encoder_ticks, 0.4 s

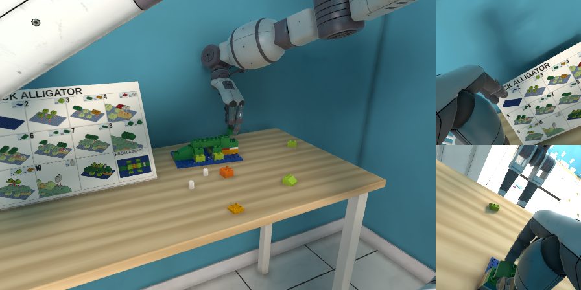R joints 78 13 -90 33 105 -103 -146, 730 -159 837, -3 1 -100, -97 25 3, 13, tips 22 35 152, 23 81 154, 9 55 79. L joints 33 53 -3 112 50 -89 20, 637 451 1133, 0 0 -100, -100 0 0, 119, tips 21 14 152, 30 -130 154, 6 -130 154. Torso joints 561. Base. Camera -151 461 1199, 78 -50 -37, -53 -85 1
2936,2197,1022,2421,3242,877,388,13,22,35,152,23,81,154,9,55,79,2423,2654,2011,3325,2619,1040,2271,119,21,14,152,30,-130,154,6,-130,154,561,0,0,2048

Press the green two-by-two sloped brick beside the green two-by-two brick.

2926,2174,1022,2368,3236,867,351,0,24,58,146,27,58,147,9,55,79,2423,2654,2011,3326,2619,1040,2272,119,21,14,152,30,-130,154,6,-130,154,561,0,0,2048
